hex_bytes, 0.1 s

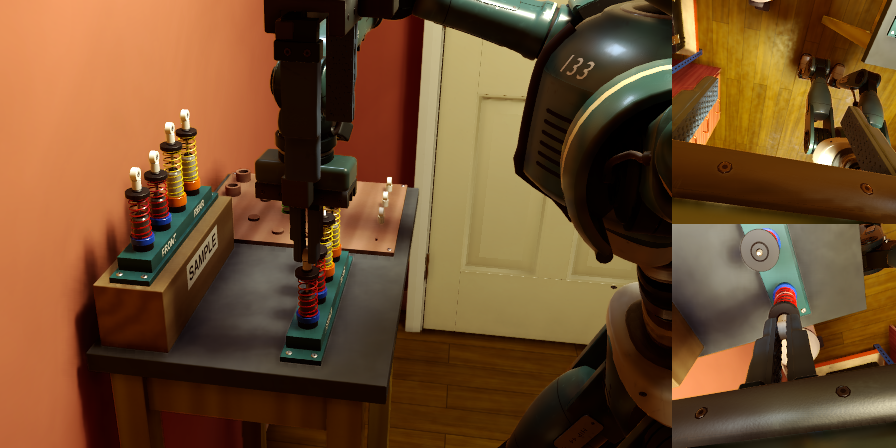R -30 424 812, 0 100 0, 97 0 -25, 7. L -6 159 479, 0 100 0, 19 0 98, 110. Base. Camera 547, 1 43 90, 100 -1 0

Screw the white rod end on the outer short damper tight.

8008008008038006C0C8C800800800800800800000800800800
